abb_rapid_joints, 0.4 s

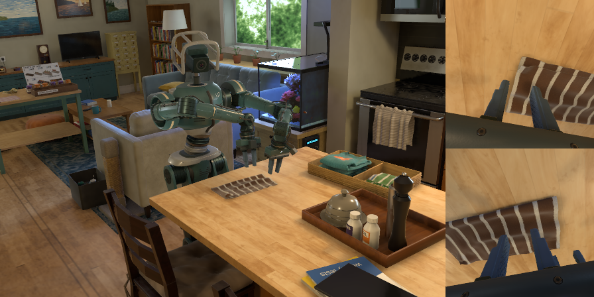R joints 106 8 -112 99 90 -74 96, 437 9 80, 22 -9 -97, 12 99 -7, 32. L joints 82 16 -83 64 90 -94 -134, 532 69 59, -16 -7 -98, -4 -100 8, 32. Torso joints 459. Base. Camera 1942 -1189 843, -77 54 -33, 58 81 -5
T_ROB_R: MoveAbsJ [106.4,7.6,-111.6,98.7,90.4,-73.7,96.1], vmax, fine, tool0;
T_ROB_R: g_MoveTo 32.3;
T_ROB_L: MoveAbsJ [81.5,15.8,-82.6,64.5,90.4,-94.1,-134.1], vmax, fine, tool0;
T_ROB_L: g_MoveTo 31.8;
Set_torso [458.8];
Set_base [0.0,0.0,0.0];

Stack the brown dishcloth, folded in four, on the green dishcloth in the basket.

T_ROB_R: MoveAbsJ [103.8,0.4,-111.8,92.6,89.0,-73.3,95.4], vmax, fine, tool0;
T_ROB_L: MoveAbsJ [80.8,15.4,-83.2,65.2,89.2,-93.2,-135.0], vmax, fine, tool0;
Set_base [0.0,-0.1,0.0];
